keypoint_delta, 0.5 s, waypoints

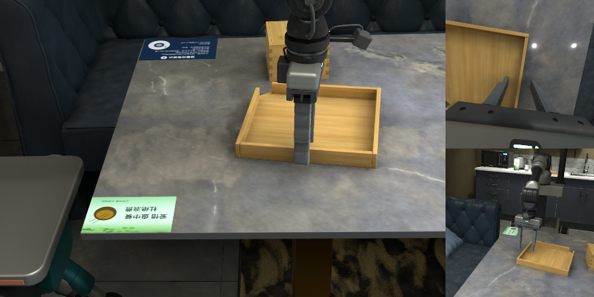R 109 659 1053, -1 100 0, -20 0 -98, 60. Camera 693, -2 53 85, 100 4 0

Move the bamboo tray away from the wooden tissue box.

R500512500501501500501501500
